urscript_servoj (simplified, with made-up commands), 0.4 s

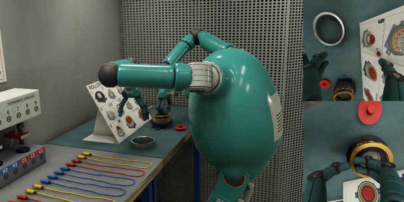R joints 113 61 -111 122 95 -59 -8, 378 -158 56, 0 0 -100, 7 100 0, 7, tips 0 -15 129, 12 8 131, -12 11 130. L joints 93 52 -72 111 -87 88 78, 412 101 113, 0 0 -100, 100 0 0, 123, tips 0 71 146, 12 -69 147, -12 -70 146. Torso joints 475. Base. Camera -477 1485 577, 48 -84 -24, -87 -49 -3
right: servoj([1.9663, 1.0596, -1.9286, 2.1250, 1.6658, -1.0248, -0.1447])
right: rq_move(240)
right: set_thumb([0.000, -0.015, 0.129])
right: set_index([0.012, 0.008, 0.131])
right: set_middle([-0.012, 0.011, 0.130])
left: servoj([1.6163, 0.9152, -1.2582, 1.9376, -1.5193, 1.5443, 1.3688])
left: rq_move(6)
left: set_thumb([0.000, 0.071, 0.146])
left: set_index([0.012, -0.069, 0.147])
left: set_middle([-0.012, -0.070, 0.146])
set_torso([0.475])
set_base([0.000, 0.000, 0.0000])

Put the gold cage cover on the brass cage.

right: servoj([1.9660, 1.0611, -1.9291, 2.1260, 1.6656, -1.0252, -0.1449])
right: rq_move(226)
right: set_thumb([0.000, -0.017, 0.129])
right: set_index([0.012, 0.014, 0.131])
right: set_middle([-0.012, 0.014, 0.130])
left: rq_move(5)
left: set_index([0.012, -0.070, 0.147])
left: set_middle([-0.012, -0.070, 0.147])
set_base([0.000, 0.000, -0.0004])
